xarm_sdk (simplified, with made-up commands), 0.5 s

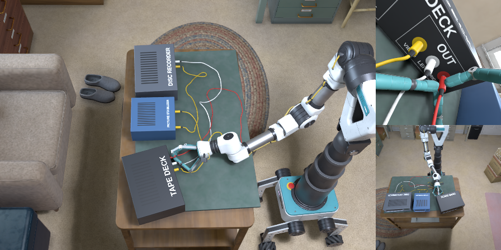R 755 -70 38, 95 2 -32, 18 -87 47, 6, tips 0 -5 165, 14 9 167, -6 3 167. Base. Camera 795 769 1785, -7 -50 -86, -99 10 2
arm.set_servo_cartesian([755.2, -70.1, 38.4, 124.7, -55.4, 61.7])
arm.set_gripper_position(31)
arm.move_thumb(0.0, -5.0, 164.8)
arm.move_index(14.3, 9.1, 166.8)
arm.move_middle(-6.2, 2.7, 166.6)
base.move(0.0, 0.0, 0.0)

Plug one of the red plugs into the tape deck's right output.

arm.set_servo_cartesian([762.6, -69.1, 35.1, 125.1, -55.2, 61.1])
arm.set_gripper_position(2)
arm.move_thumb(0.0, 0.6, 162.1)
arm.move_index(2.1, 1.0, 161.1)
arm.move_middle(3.5, -2.1, 160.7)
base.move(0.0, 0.1, 0.0)
